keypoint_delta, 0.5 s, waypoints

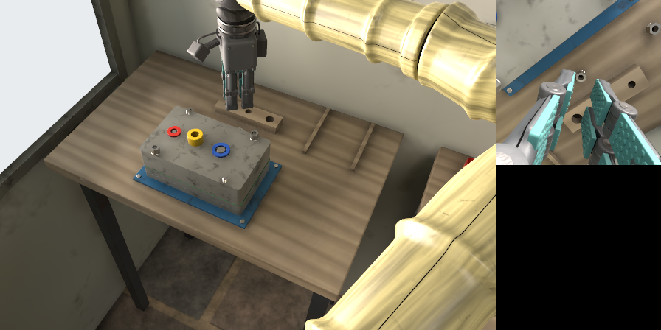R -16 595 656, 0 100 -1, -18 1 98, 19. Camera 707, 0 77 63, 100 0 0

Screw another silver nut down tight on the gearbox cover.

R496532508522500521479499483
